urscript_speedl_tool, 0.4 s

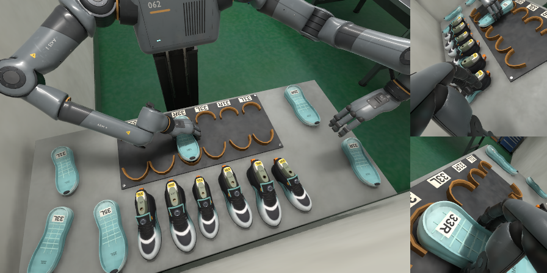R -76 754 429, 1 100 2, 96 -1 29, 60, tips 16 5 124, 27 81 124, 6 82 124, -16 88 121. L 476 561 377, 13 99 4, 92 -14 36, 83, tips 17 3 123, 28 -97 125, 6 -96 124, -17 -97 121. Base. Camera 796, 1 87 49, 100 -1 0

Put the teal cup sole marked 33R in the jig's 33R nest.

speedl(in_tool([0.015, 0.002, 0.029, -0.02, 0.21, 0.00]), a=5) # right
rq_move(136) # right
set_thumb([0.000, 0.000, 0.000]) # right
set_index([0.000, 0.000, 0.000]) # right
set_middle([0.000, 0.000, 0.000]) # right
set_ring([0.000, 0.000, 0.000]) # right
speedl(in_tool([0.000, 0.000, 0.000, 0.00, 0.00, 0.00]), a=5) # left
rq_move(35) # left
set_thumb([0.000, 0.000, 0.000]) # left
set_index([0.000, 0.000, 0.000]) # left
set_middle([0.000, 0.000, 0.000]) # left
set_ring([0.000, 0.000, 0.000]) # left
set_base([0.000, 0.000, 0.000])
